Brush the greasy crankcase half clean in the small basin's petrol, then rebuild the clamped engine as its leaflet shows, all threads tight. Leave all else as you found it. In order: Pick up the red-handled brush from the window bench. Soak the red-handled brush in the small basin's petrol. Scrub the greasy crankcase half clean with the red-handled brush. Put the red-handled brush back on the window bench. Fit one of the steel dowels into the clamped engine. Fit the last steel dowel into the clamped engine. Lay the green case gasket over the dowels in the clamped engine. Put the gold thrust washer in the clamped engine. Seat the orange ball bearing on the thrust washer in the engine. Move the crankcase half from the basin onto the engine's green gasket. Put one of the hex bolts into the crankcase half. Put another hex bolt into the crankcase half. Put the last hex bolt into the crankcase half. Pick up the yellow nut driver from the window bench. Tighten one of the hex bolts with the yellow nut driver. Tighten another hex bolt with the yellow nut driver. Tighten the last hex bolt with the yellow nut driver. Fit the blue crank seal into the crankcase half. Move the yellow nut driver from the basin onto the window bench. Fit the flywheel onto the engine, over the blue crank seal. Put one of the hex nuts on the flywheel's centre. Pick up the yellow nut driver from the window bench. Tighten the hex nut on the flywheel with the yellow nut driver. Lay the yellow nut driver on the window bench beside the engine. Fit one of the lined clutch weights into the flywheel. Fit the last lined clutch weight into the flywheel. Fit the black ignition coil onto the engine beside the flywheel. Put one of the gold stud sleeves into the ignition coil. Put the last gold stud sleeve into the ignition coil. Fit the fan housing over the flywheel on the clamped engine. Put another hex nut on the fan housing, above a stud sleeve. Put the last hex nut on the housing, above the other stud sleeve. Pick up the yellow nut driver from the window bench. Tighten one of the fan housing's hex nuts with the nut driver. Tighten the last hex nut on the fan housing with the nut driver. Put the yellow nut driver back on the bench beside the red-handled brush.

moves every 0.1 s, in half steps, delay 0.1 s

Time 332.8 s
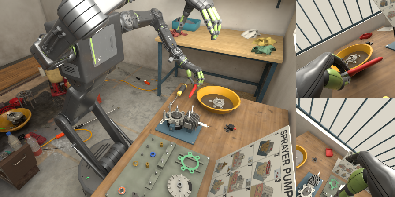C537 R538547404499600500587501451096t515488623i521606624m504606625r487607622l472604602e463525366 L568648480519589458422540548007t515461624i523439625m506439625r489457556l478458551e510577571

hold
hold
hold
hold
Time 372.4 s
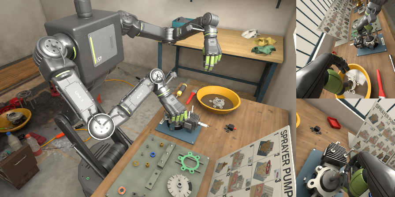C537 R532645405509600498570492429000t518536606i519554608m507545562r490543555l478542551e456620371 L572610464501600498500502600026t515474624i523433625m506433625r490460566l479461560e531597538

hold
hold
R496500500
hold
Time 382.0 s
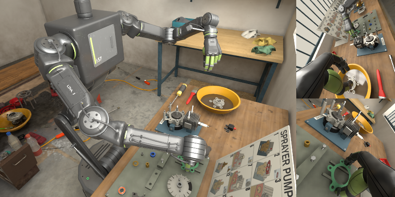C537 R542656362502600501550499587071t515505624i523587625m507593625r490540560l479539554e459600356 L572610463501600498500502600026t515474624i523433625m506433625r490460566l479461560e531597538

R498488500
R498478500m499492500r499501498l500501498
R496468500
R496472502
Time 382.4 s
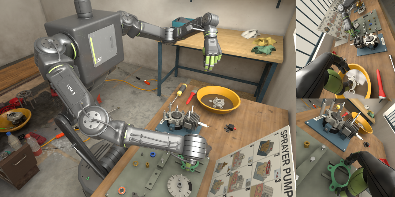C537 R542655362501600500550499587070t515505624i523587625m507593625r490541558l479540552e459600355 L572610463501600498500502600026t515474624i523433625m506433625r490460566l479461560e531597539

R498486502t499509500r500502499l500501499
hold
hold
hold
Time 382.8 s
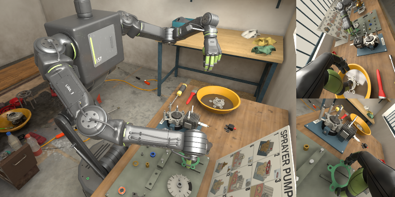C537 R542651362502600500550499587070t515504624i523587625m506592625r490542556l478541551e459599354 L572610464501600498500502600026t515474624i523433625m506433625r490460566l479461560e531597539

hold
hold
R496498502
hold
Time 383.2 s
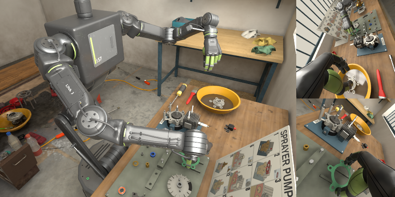C537 R542651362502600500550499587070t515504624i523587625m506592625r490543556l478541551e459599354 L572610463501600498500502600026t515474624i523433625m506433625r490460566l479461560e531597539

hold
hold
R496468504
R495436510e496476483
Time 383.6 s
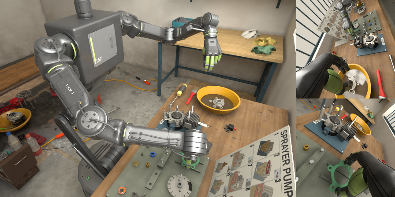C537 R542651362502600500550499587070t515504624i523587625m506592625r490543556l478541551e459599354 L572610463501600498500502600026t515474624i523433625m506433625r490460566l479461560e531597539

R492418523e494472479
R490416543e494476483
R487426563e497486490
R486440579e499492494
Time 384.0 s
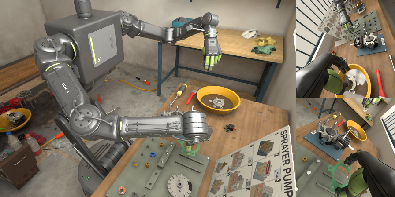C537 R540635368502600500550499587070t515504624i523587625m506592625r490543556l478541551e456594350 L572610463501600498500502600026t515474624i523433625m506433625r490460566l479461560e531597539

R483458589e502500500
R484470597502498500500e507502507
R484478601
R484482599
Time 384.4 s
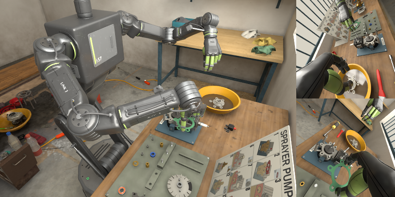C537 R537625387502600501549499587070t515504624i523587625m506592625r490543556l478541551e456593349 L572610464501600498500502600026t515474624i523433625m506433625r490460566l479461560e531597539

R482490599
R482496595
R486512573
R491526549
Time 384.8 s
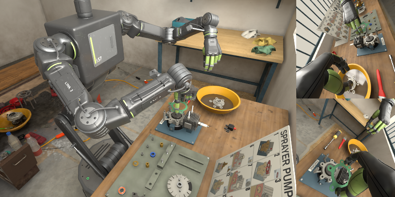C537 R534623409501600501549498587070t515504624i523587625m506592625r490543556l478541551e459595353 L572610464501600498500502600026t515474624i523433625m506433625r490460566l479461560e531597539

R494520523
hold
hold
hold
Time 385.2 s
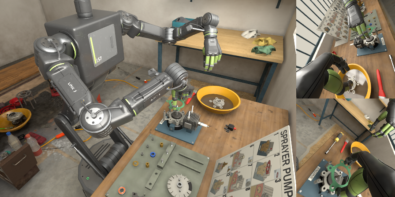C537 R533627416501600502549498587070t515504624i523587625m506592625r490543556l478541551e460598355 L572610463501600498500502600026t515474624i523433625m506433625r490460566l479461560e531597538

hold
R498498500
hold
R498498498
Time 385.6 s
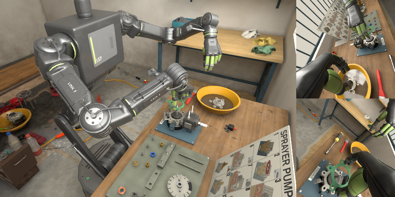C537 R533627416501600502549498587070t515504624i523587625m506592625r490543556l478541551e460598355 L572610464501600498500502600026t515474624i523433625m506433625r490460566l479461560e531597538

R498498498
hold
hold
R500508500500506496500
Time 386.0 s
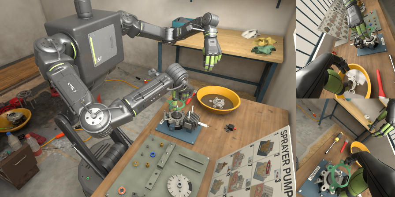C537 R533627416501600502549498587070t515504624i523587625m506592625r490543556l478541551e460598355 L572610464501600498500502600026t515474624i523433625m506433625r490460566l479461560e531597538

R500518500500510496500
R498524498500508498500
R498526500
R498530500
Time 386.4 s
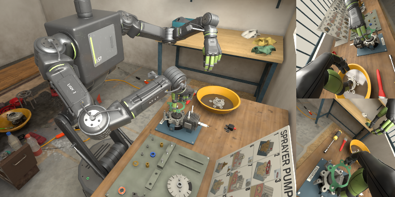C537 R534631416503600502553497585070t515504624i523587625m506592625r490543556l478541551e459600355 L572610464501600498500502600026t515474624i523433625m506433625r490460566l479461560e531597538

R498532502
R496534500
R496530500
R496518500
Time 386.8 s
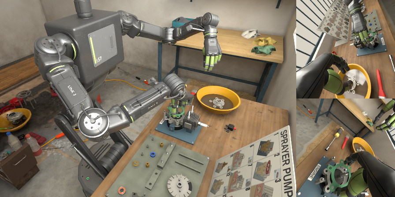C537 R534638416503600502553497585070t515504624i523587625m506592625r490543556l478541551e457604356 L572610464501600498500502600026t515474624i523433625m506433625r490460566l479461560e531597538

R498504500
hold
hold
R498498498
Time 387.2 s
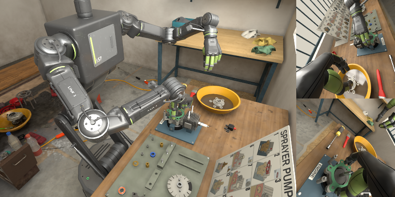C537 R534641416503600502553497585070t515504624i523587625m506592625r490543556l478541551e457605357 L572610464501600498500502600026t515474624i523433625m506433625r490460566l479461560e531597538

R498500498
R498500498
R498500498
R498500500
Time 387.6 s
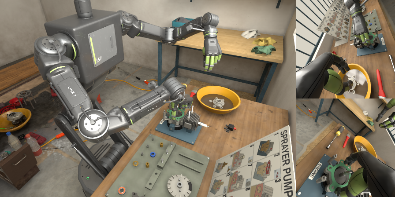C537 R534641416503600502553497585070t515504624i523587625m506592625r490543556l478541551e457605357 L572610464501600498500502600026t515474624i523433625m506433625r490460566l479461560e531597538

R496500502
R496500500
R496500498
R496500498
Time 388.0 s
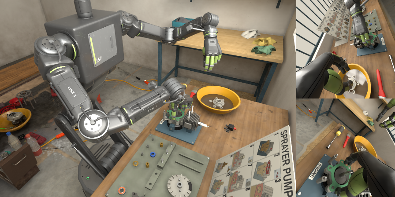C537 R534641416503600502553497585070t515504624i523587625m506592625r490543556l478541551e457605357 L572610464501600498500502600026t515474624i523433625m506433625r490460566l479461560e531597538

R498500500
R498500500t501507500i500494500m500495500
Rm500494500
Rt501507500
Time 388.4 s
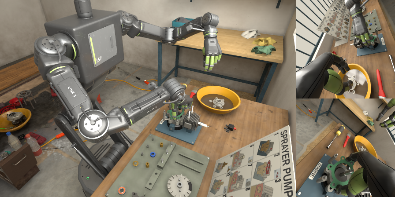C537 R534642416503600502553497585059t515511624i524585626m506586625r490543556l478541551e457605357 L572610464501600498500502600026t515474624i523433625m506433625r490460566l479461560e531597538

R496500498t501508499i500496500m500495499
hold
hold
Rt500507500
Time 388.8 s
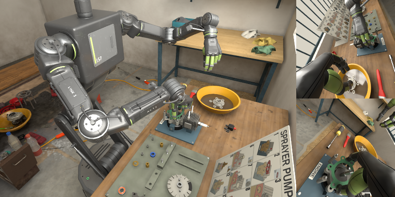C537 R534642416503600502553497585057t515512624i524583625m506585625r490543556l478541551e457605357 L572610464501600498500502600026t515474624i523433625m506433625r490460566l479461560e531597538

R498500498
R498504500
R496508500
hold
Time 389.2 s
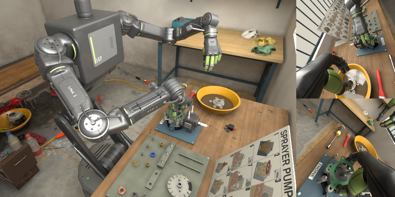C537 R534642416503600502553497585057t515512625i524583625m506585625r490543556l478541551e457605357 L572610464501600498500502600026t515474624i523433625m506433625r490460566l479461560e531597538

R496508498
hold
hold
hold
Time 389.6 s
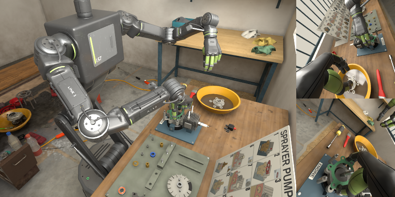C537 R534642416503600501553497585057t514512624i524583625m506585625r490543556l478541551e457605357 L572610464501600498500502600026t515474624i523433625m506433625r490460566l479461560e531597538

R498506496
Rt502507499i499496500m500496500
hold
R498506498
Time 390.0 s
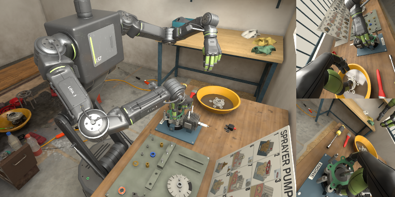C537 R534642416503600501553497585057t515512624i524583625m506585625r490543556l478541551e457605357 L572610464501600498500502600026t515474624i523433625m506433625r490460566l479461560e531597538

R498506500
R496506500
hold
R494506499
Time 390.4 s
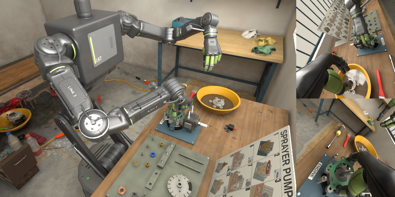C537 R534642416503600502553497585057t515511624i524583625m506584625r490543556l478541551e457605357 L572610463501600498500502600026t515474624i523433625m506433625r490460566l479461560e531597538

hold
R494506497
hold
hold
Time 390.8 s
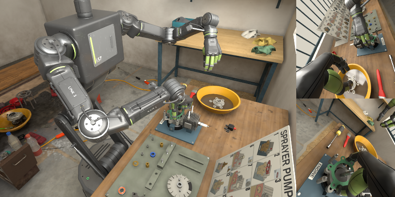C537 R534642416503600502553497585057t514511624i524583625m506584625r490543556l478541551e457605357 L572610464501600498500502600026t515474624i523433625m506433625r490460566l479461560e531597538

R496506498
hold
R496508498500502500500
hold
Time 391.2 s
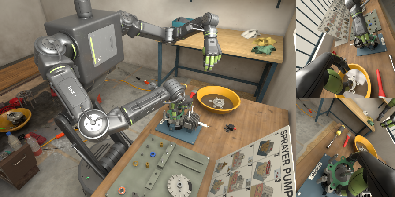C537 R534642416503600502553497585057t515511624i524583625m506584625r490543556l478541551e457605357 L572610464501600498500502600026t515474624i523433625m506433625r490460566l479461560e531597538

hold
Rt502506500i500498500m500497500
Rt501502500i500499500m500499500
Rt500499500i500501500m500501500
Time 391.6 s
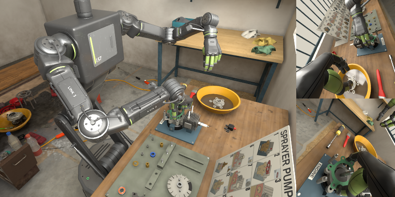C537 R534642416504600502554497584057t515511624i524583625m506584625r490543556l478541551e457606357 L572610464501600498500502600026t515474624i523433625m506433625r490460566l479461560e531597538

Rt500497500i500503500m500503500
Rt500494500i500505500m500505500
Rt500483500i500514500m500515500r500500503l500500503
Rt501481500i500513500r500499504l500499503
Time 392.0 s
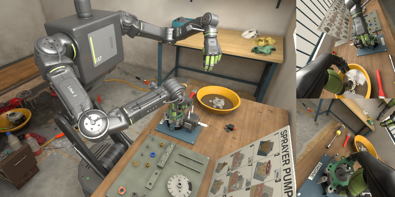C537 R534642416503600501554497584061t514511624i524587625m506588625r490543556l478541551e457605357 L572610464501600498500502600026t515474624i523433625m506433625r490460566l479461560e531597538

Rt501485499i500506499m500505500r500498507l501498505
Rt500498500l500499503
Rt500503501i500499500r500500503
Rt500504501r500500502l500500502
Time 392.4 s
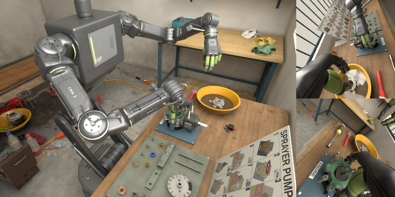C537 R534644416503600501554497584090t515493624i524597625m506598625r490541563l478540556e456606357 L572610463501600498500502600026t515474624i523433625m506433625r490460566l479461560e531597538

Rr500500502
hold
Rr500500501l501500502
hold
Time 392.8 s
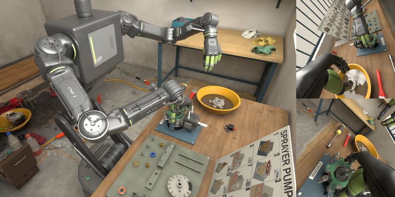C537 R534644416503600502554497584086t515496624i524597625m506598625r490541565l478540558e456606357 L572610464501600498500502600026t515474624i523433625m506433625r490460566l479461560e531597538

R498494500
R498480500
R496466500l500499500
R496462498
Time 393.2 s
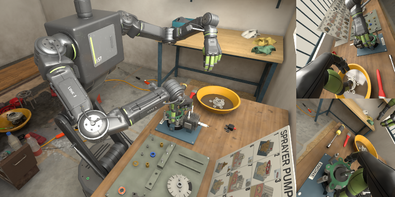C537 R534642416503600502554497584086t515497624i524597625m506598625r490541566l479540559e457605357 L572610463501600498500502600026t515474624i523433625m506433625r490460566l479461560e531597538

R498466498
R498480500e507484495
Re504490496
hold
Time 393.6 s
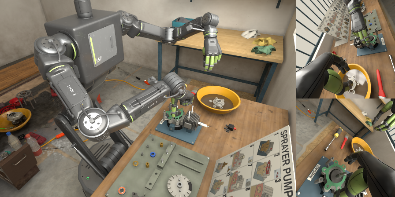C537 R534636416503600502554497584086t515497624i524597625m506598625r490541566l479539559e458602356 L572610464501600498500502600026t515474624i523433625m506433625r490460566l479461560e531597538

hold
R493504505495492493500
R491510513487486487500
R488514515488484485500
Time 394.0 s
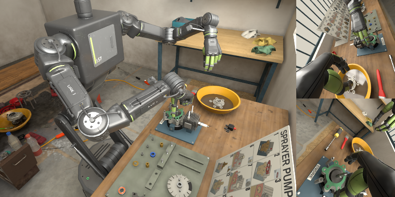C537 R534636416505600500552497586086t515497624i524597625m506598625r490541566l479539559e458602355 L572610463501600498500502600026t515474624i523433625m506433625r490460566l479461560e531597538

R489516513489484485500
R493520507493490491500
R496522502
R496514502
